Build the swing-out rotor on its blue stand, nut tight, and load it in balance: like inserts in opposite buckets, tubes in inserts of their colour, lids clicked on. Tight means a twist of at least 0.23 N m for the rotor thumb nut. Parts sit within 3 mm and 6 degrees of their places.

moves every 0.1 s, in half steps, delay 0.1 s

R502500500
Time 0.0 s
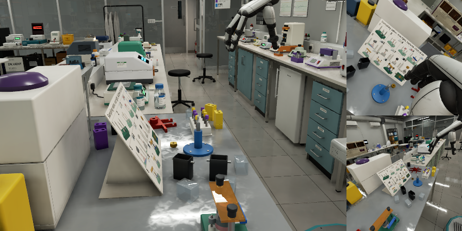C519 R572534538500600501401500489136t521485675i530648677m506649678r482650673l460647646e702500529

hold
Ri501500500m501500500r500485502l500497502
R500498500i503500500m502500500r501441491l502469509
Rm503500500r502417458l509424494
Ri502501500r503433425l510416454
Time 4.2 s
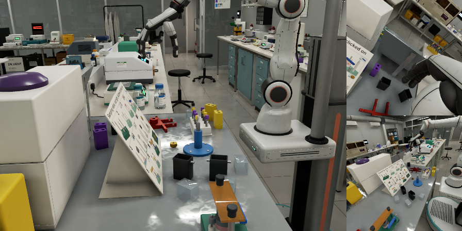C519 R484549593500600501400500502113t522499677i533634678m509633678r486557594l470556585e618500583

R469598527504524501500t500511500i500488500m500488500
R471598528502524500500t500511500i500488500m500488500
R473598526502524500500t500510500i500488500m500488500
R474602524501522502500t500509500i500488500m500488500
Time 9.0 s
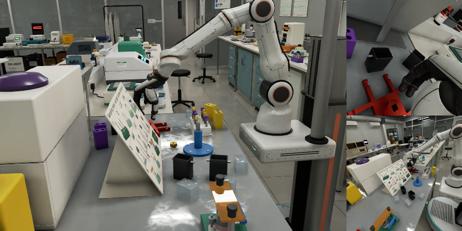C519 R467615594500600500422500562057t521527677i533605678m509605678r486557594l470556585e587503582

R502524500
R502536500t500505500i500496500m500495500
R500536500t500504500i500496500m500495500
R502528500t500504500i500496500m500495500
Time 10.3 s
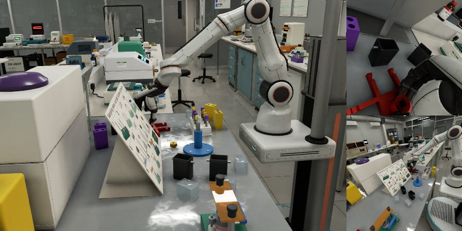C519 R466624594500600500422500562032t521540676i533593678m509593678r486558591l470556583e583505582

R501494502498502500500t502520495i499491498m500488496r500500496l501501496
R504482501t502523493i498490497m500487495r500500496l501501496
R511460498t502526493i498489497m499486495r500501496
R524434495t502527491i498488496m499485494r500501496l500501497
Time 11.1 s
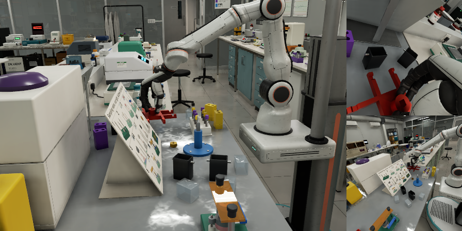C519 R476605592499600500424499564031t522541676i533593678m508593678r486559581l470558574e598501583

R563408486500504498500
R563410484499504498500
R567414479499504498500r500502499
R572426466499504498500
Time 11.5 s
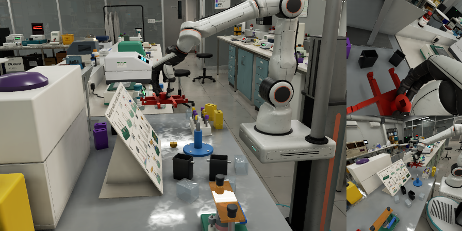C519 R490586589499600500426499567031t522541676i533593678m508593678r486560580l469559573e616500585

R576446450499506496500
R577468436499506496500
R576484424499506496500
R572496416499508496500
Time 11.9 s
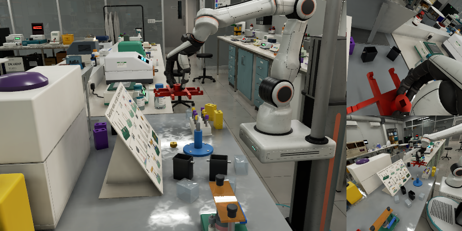C519 R506577577498600500429499570031t522541676i533593678m508593678r486561580l469559572e630502590

R560502412499508496500
R547510406499506496500
R535514399499506496500
R524516399497506495500
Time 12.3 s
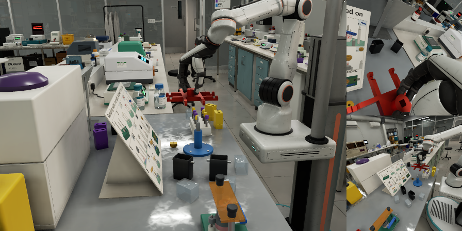C519 R518578558498600501433498574031t522541676i533593677m508593678r486561580l469559572e629503596

R517518397497506495500
R511516412
R508512434499502498500
R505504460
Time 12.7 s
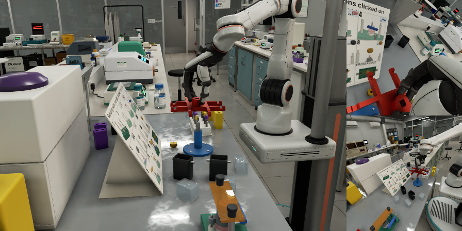C519 R521582538499600501436499577031t522541676i533593677m508593678r486561580l469559572e617500590

hold
R500496498496500499500
R500496502t501526492
hold
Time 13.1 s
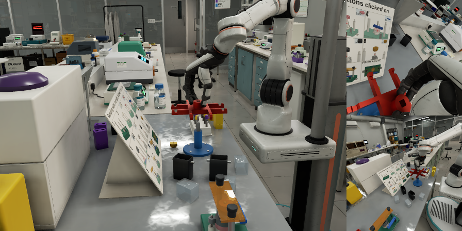C519 R522583534500600500436500577031t522541676i533593677m508593678r486561580l469559572e614500588

hold
R499502504500496500500
R499510504500492500500
R499516504500494498500
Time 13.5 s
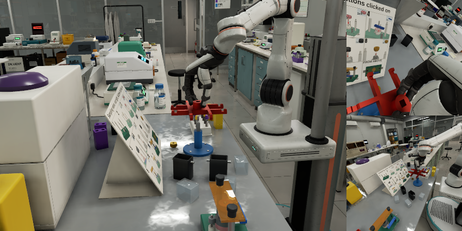C519 R522584534500600500435500576031t522541676i533593677m508593678r486561580l469559572e615500588

R500518502502496500500
R500520502
R501518502
R501518502
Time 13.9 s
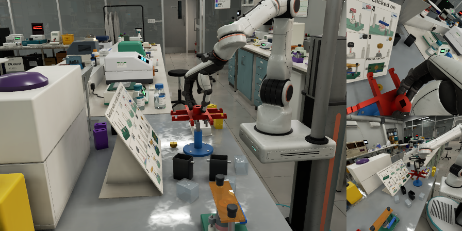C519 R521589534500600501433499574031t522541676i533593677m508593678r486561580l469559572e614500587

R501518502
R501516502
R500510502
R501508502
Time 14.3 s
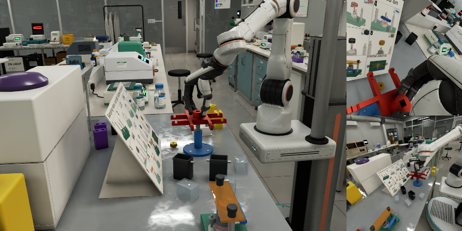C519 R521594534500600501433499574031t522541676i533593677m508593678r486561580l469559572e613500587

R501508502
hold
R500498502
hold
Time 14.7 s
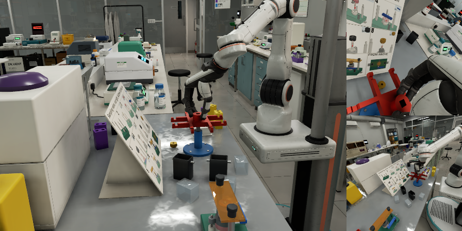C519 R521596534500600501433499574031t522541676i533593677m508593678r486561580l469559572e613500586

hold
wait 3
R499494504
hold
Rt500526492
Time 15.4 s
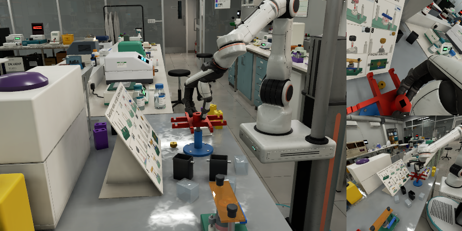C519 R521596534500600501433500574031t522541676i533593677m508592678r486561580l469559572e613500586

hold
R499498504500500500500
R499514504
R501530504
R501532504
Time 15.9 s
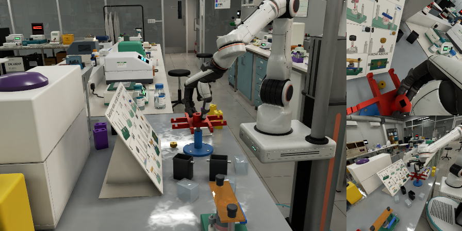C519 R521598534501600500433500574031t522540676i533592677m508592678r486561580l469559572e612500585

R501524504
hold
R499502504
hold
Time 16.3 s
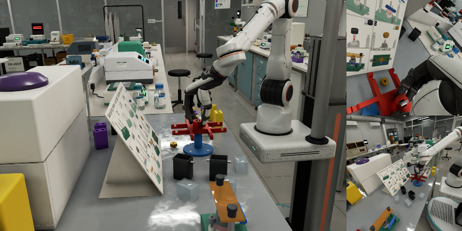C519 R521603534501600501433500574031t522540676i533592677m508592678r486561580l469559572e611500584

hold
R499498504t500520495i499491498m500489496
Rt500507499i500497500m500496499
R499496504t500499500i500501500m500501500
Ri500502500
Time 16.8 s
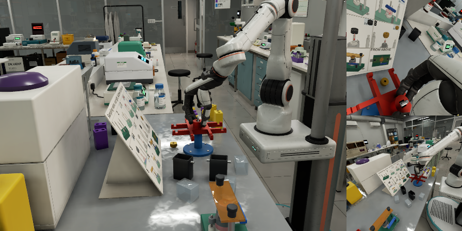C519 R521603534500600501433500574033t521539677i534592678m508592678r486561580l469559572e611500584

R501496502t500499500i500502500m500502500
R501496502i500503500m500503500
Rt500496499i500506500m500506500r500499502l500499502
R500498502t500495499i500504500r500500505
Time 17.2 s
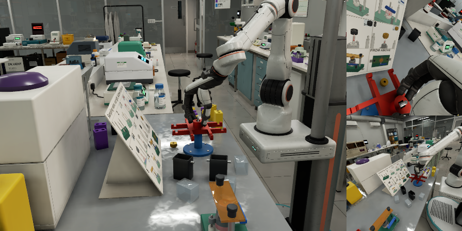C519 R521602535500600501433500574038t521536677i534595678m508596678r486561580l469559572e611500584

Rt500497499r500499506l501497507
Rt500499500i500501500m501501499r500499504l501498505
R501496502m501499499r500496510l501498509
R501476502t500505500i500499500m500497499r500497507l501500505
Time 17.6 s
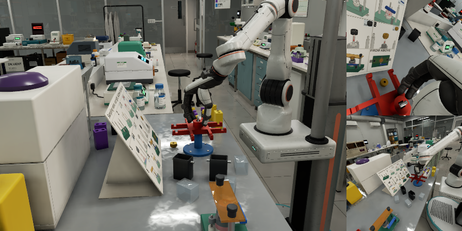C519 R521602535500600501433500574046t521532676i534599678m509599678r486559588l469556580e611500584

R500452502500498500500t500502500i500499500m500499500r500499506l501500504
R489444503500488500500t501507499i499497500m500497499r499500500l501500500
R478452507500476500500t500499500i500500501m500501500r500500501l500500501
R469472507500468500500m500501501
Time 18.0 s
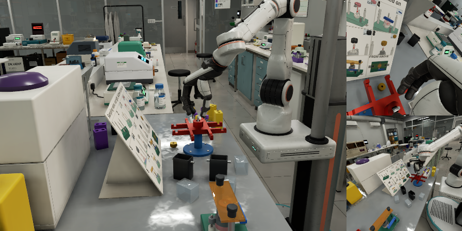C519 R520593535500600501428500570038t522538676i533597678m509597677r486557593l470555584e614500587

R467488509500464500500i500501500m500502501
R467498510498462500500
R467496510498464501500
R465496510498464501500
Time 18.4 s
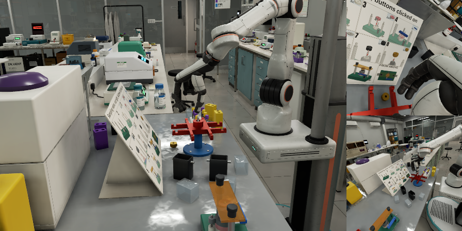C519 R512590537502600501412501548043t521535676i533598678m509599678r486557594l470556585e618500590

R465496510500462502500
R467498510499462504500
R467498510497462503500
R467498510498464501500
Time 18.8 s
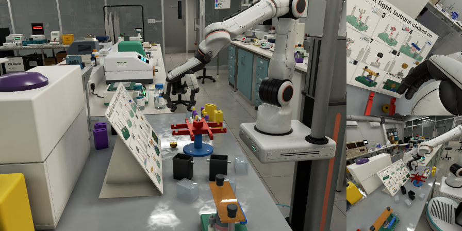C519 R505590538501600501402501521043t521535676i533598678m509599678r486557594l470556585e621501591

R469498509498464501500
R473500508497462503500
R480502507497462503500
R486504505498464501500
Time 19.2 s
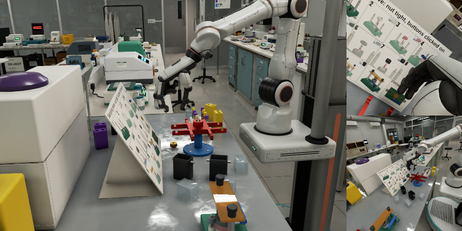C519 R498590540501600501401501489043t521535676i533598678m509599678r486557594l470556585e622501589

R489506503498464501500
R491506504498464501500
R491506504498462501500
R491506504498462501500
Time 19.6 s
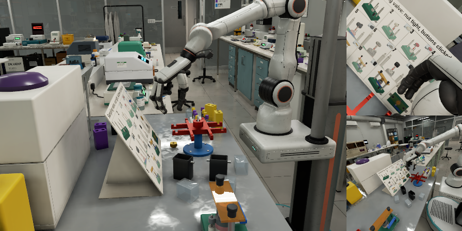C519 R496591540501600501406501465043t521535676i533598678m509599678r486557594l470556585e620500587

R489508503498464501500
R491508504498464500500
R491506504498464500500
R491508504496464499500
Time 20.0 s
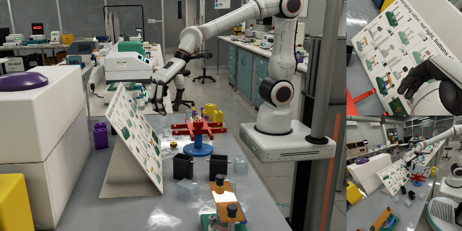C519 R494593541500600501420501440043t521535676i533598678m509599678r486557594l470556585e615500585

R491508504496462499500
R491508504498462500500
R491506504498464500500
R491506502498464500500
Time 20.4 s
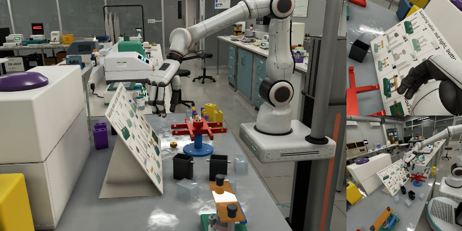C519 R491594541500600500440500420043t521535676i533598678m509599678r486557594l470556585e607500583

R491508504500464500500
R491512504500464500500
R491522504499466498500
R495548503499476498500
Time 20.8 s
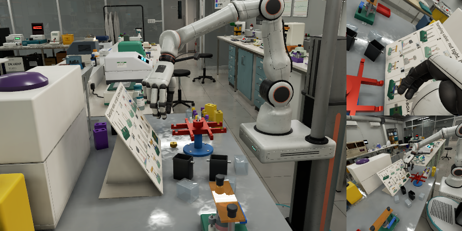C519 R489597542499600500464500407043t521535676i533598678m509599678r486557594l470556585e596501583

R500572502500486500500
R505578503
R509572504
R515556508
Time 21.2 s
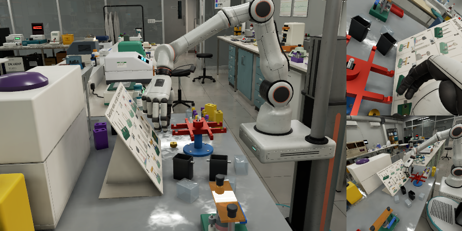C519 R489612542500600500473500404043t521535676i533598678m509599678r486557594l470556585e587503582

R519540509
R515518506
R507506504500500500500
hold
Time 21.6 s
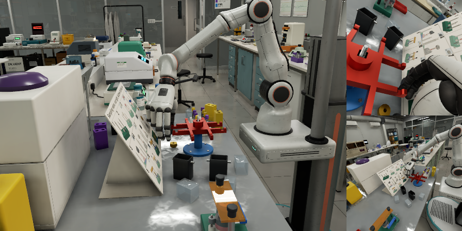C519 R492619543500600500473500404043t521535676i533598678m509599678r486557594l470556585e585504582

hold
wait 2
R502498499
hold
hold
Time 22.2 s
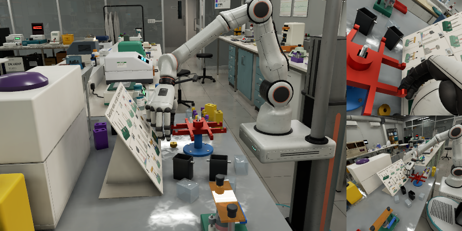C519 R492619543500600500473500404043t521535676i533598678m509599678r486557594l470556585e585504582

hold
R513508507
R522518511
R526526512
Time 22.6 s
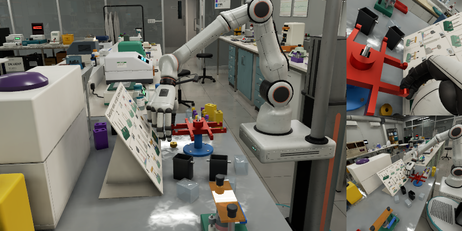C519 R493621544500600500473500404043t521535676i533598678m509599678r486557594l470556585e586504582

R524528510
R517530506
R507526504
R501516502
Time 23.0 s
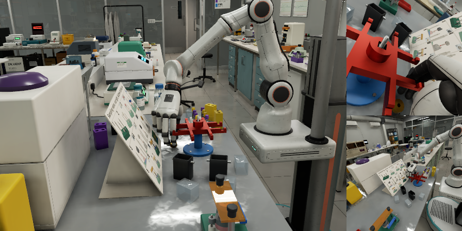C519 R497628546500600500473500404043t521535676i533598678m509599678r486557594l470556585e585504583

hold
R502498500
hold
Rt500502500i500497500m500497500
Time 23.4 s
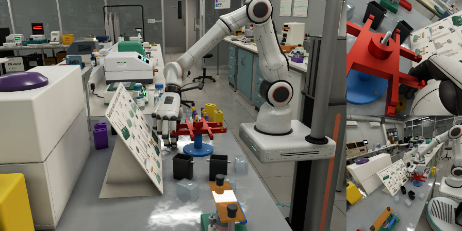C519 R497628546500600500473500404043t521535676i533598678m509599678r486557594l470556585e585504583

R502500500t500504500i500495500m500495500
Rm500495500
R502502500t500503500i500495500m500495500
Rt500503500i500495500m500495500
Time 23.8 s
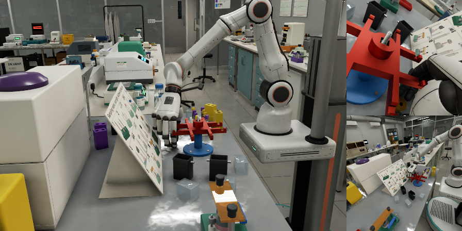C519 R497628546500600500473500404034t521538676i533594678m509594678r486557594l470556585e585504583

R501502502i500495500m500495500
Rt500503500i500495500m500495500
Rt500503500i500495500m500495500
R502500500t500503501i500495500m500495500
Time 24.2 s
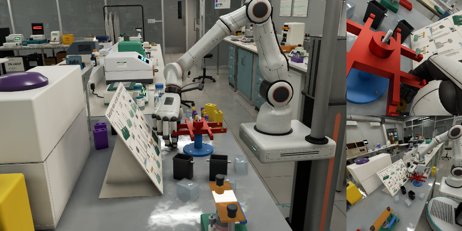C519 R497629546500600500473500404025t522541676i533587678m509587678r486557594l470556585e584504583

Rt500499501i500499500m500499500
Rt500508498i499496499m500496498r500500498l501500499
Rt501519494i499493497m500492496r500500496l501500496
R502498500t502525492i498489496m499489495r500500496
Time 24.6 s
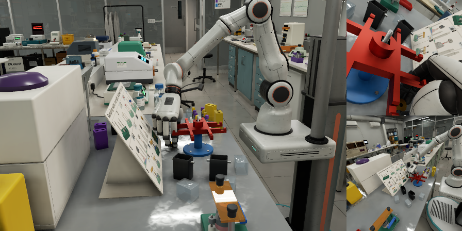C519 R497629546500600500473500404021t522543677i533585678m509585678r486557593l470556584e584504583

R500492500r500500496l501501496
R494476499t502523493i498487496m499487495r500500496l501501496
R487458495r500500496
R470442489r499501496l500501497
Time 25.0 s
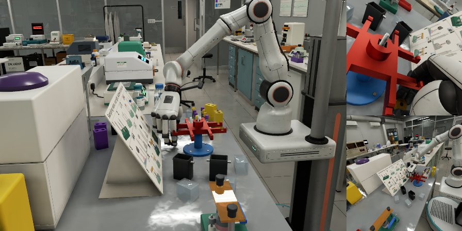C519 R496626545500600500473500404018t521545676i534584678m508584678r486557587l470557578e585504583

R459434484r499501496l500501497
R462424487
R477414492m500490496r500501496l500501497
R491400496
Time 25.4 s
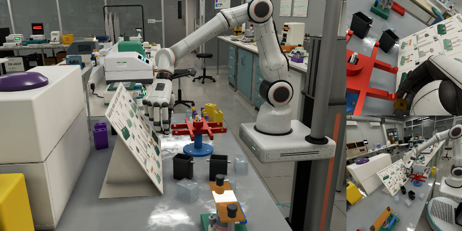C519 R489611542500600500473500404018t521544676i534584678m508583678r486558583l470558575e586504582

R504400499500496500500
R523418497500484500500t503524492m500489495r499502499l500501499
R539444493500474500500
R546472490499468498500
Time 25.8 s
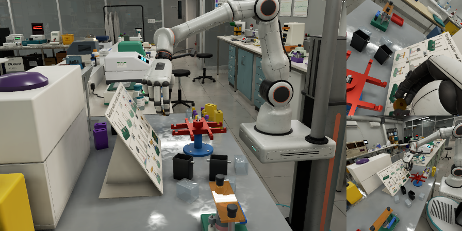C519 R491592541499600500480500402018t521545676i534584678m509584678r486559580l469559573e592502583

R549490491499464498500r500502499
R549498491500464498500
R552498490500464498500
R552500490500464498500
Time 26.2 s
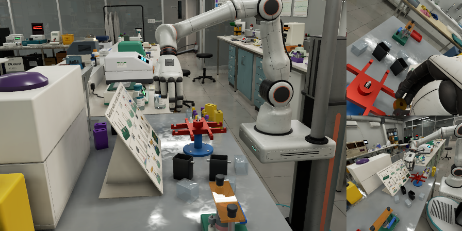C519 R503590539498600500509500400018t521545676i534584678m509584678r486561579l469560572e595501582

R551500492501464496500
R552500490499464496500
R550500489499464498500
R547500491500464498500
